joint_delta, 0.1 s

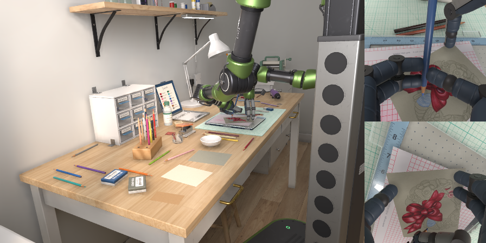R joints -19 -12 110 -34 -77 -119, 418 -167 779, -1 0 -100, -77 64 1, 74, tips 0 -46 145, 12 45 146, -12 45 146. L joints -20 15 64 61 -98 8, 482 -130 790, 16 -80 -58, -98 -19 0, 1, tips 0 9 128, 12 -9 130, -12 -9 130. Torso joints 630. Base. Camera -493 996 1188, 75 -60 -28, -63 -77 -6

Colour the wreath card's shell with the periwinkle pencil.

R501501487504511503499t500500500i500500500m500500500 L500499500499502499499t500489493i500511494m500511494 B500500500
